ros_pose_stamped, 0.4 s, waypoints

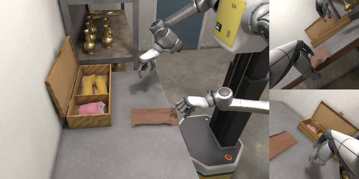R 544 50 153, 7 8 -99, 98 17 9, 22, tips 14 24 134, 16 77 136, 7 47 80, -11 43 72. L 393 238 28, 55 -3 -84, -84 4 -55, 48, tips 11 -6 134, 16 -93 135, 7 -47 80, -10 -43 71. Base. Camera 710 924 742, -9 -78 -61, -99 12 0
right_pose: {position: {x: 0.5437, y: 0.0501, z: 0.1531}, orientation: {x: 0.641, y: 0.766, z: 0.056, w: 0.001}}
right_gripper: {position: 0.0216}
right_thumb: {thumb_x: 0.0142, thumb_y: 0.0242, thumb_z: 0.1340}
right_index: {index_x: 0.0164, index_y: 0.0772, index_z: 0.1357}
right_middle: {middle_x: 0.0069, middle_y: 0.0468, middle_z: 0.0800}
right_ring: {ring_x: -0.0105, ring_y: 0.0434, ring_z: 0.0715}
left_pose: {position: {x: 0.3928, y: 0.2377, z: 0.0280}, orientation: {x: -0.662, y: 0.693, z: -0.209, w: 0.196}}
left_gripper: {position: 0.0478}
left_thumb: {thumb_x: 0.0113, thumb_y: -0.0060, thumb_z: 0.1340}
left_index: {index_x: 0.0160, index_y: -0.0930, index_z: 0.1355}
left_middle: {middle_x: 0.0066, middle_y: -0.0470, middle_z: 0.0800}
left_ring: {ring_x: -0.0104, ring_y: -0.0431, ring_z: 0.0712}
base: {forward: 0.0000, left: 0.0000, turn_left: 0.000}

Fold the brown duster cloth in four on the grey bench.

right_pose: {position: {x: 0.5435, y: 0.0498, z: 0.1535}, orientation: {x: 0.641, y: 0.766, z: 0.056, w: 0.001}}
right_gripper: {position: 0.0215}
right_thumb: {thumb_x: 0.0146, thumb_y: 0.0243, thumb_z: 0.1340}
right_index: {index_x: 0.0163, index_y: 0.0768, index_z: 0.1357}
right_middle: {middle_x: 0.0068, middle_y: 0.0464, middle_z: 0.0796}
right_ring: {ring_x: -0.0106, ring_y: 0.0438, ring_z: 0.0714}
left_pose: {position: {x: 0.3926, y: 0.2374, z: 0.0031}, orientation: {x: -0.658, y: 0.689, z: -0.218, w: 0.208}}
left_gripper: {position: 0.0453}
left_thumb: {thumb_x: 0.0115, thumb_y: -0.0082, thumb_z: 0.1337}
left_index: {index_x: 0.0161, index_y: -0.0931, index_z: 0.1355}
left_middle: {middle_x: 0.0066, middle_y: -0.0471, middle_z: 0.0808}
left_ring: {ring_x: -0.0104, ring_y: -0.0437, ring_z: 0.0715}
base: {forward: -0.0001, left: 0.0000, turn_left: 0.000}
